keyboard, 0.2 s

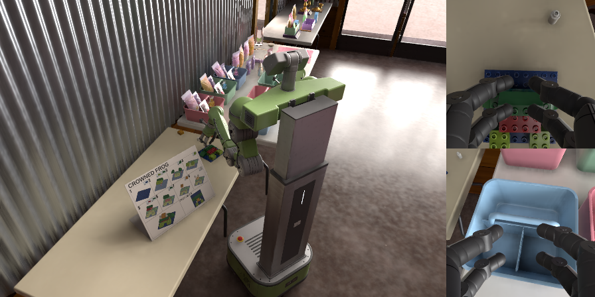R 312 1053 1942, -63 76 12, 19 0 98, 36, tips 18 -26 147, 18 26 147, -18 26 147, -18 -26 147. L -95 1201 1649, -25 95 21, 65 0 76, 15, tips 18 16 146, 18 -16 147, -18 -16 146, -18 16 146. Base. Camera 1279, 0 60 80, 100 -1 0

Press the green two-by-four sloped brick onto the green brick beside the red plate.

L> thumb 0 3 1 index 0 -4 2 middle 0 -3 2 ring 0 5 2
